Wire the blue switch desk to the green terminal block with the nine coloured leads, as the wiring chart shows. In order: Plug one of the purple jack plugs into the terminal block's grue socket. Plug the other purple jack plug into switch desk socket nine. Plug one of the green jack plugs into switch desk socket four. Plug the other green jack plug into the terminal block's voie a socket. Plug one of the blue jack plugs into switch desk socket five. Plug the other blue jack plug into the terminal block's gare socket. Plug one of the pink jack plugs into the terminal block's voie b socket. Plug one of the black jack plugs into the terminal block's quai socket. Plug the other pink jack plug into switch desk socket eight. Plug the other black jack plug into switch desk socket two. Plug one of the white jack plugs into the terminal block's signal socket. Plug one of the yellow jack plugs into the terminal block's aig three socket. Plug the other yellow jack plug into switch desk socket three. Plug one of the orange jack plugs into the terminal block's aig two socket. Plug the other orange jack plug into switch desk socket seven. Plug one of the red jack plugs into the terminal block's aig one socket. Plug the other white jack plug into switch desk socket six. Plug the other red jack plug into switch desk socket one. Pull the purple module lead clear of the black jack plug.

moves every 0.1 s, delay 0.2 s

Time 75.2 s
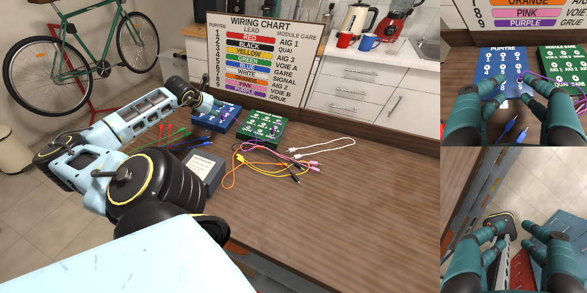C543 R608581199500600500519500402024t519480631i519520631m481520631r481480631e577539131 L492601413533568565590499456025t518521631i519480631m481479631r481520631e424573318 E566544

L477489503487452501500e522486535
L476492503486452500500e525485535
L476494502486453498500e527486533
L476496502487453496500
L476497501488453494500
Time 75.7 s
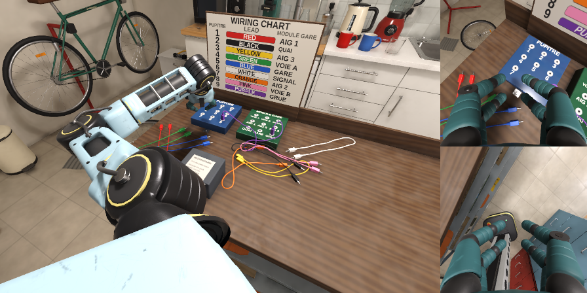C543 R608581199500600500518500402024t519480631i519520631m481520631r481480631e577539130 L482597413492580559599499515024t518520631i519480631m481480631r481520631e431568330 E566544

L476498501489453493500
L476499500489453491500e521490518
L476501499491453489500e518492515
L476502498492453488500e514495510
L476505497494453488500e509495506
